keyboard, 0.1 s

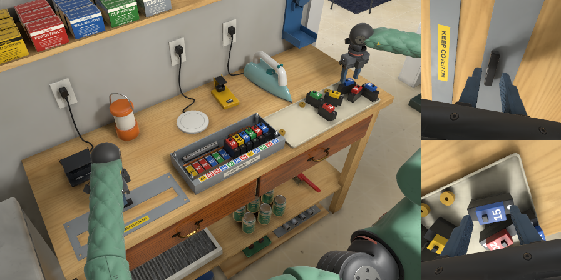R 568 986 1309, 0 100 0, 93 0 37, 56. L -330 1012 719, 0 100 0, -53 0 85, 28. Base. Camera 1066, -2 72 70, 100 3 0

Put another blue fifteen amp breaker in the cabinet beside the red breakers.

R> f6 x24
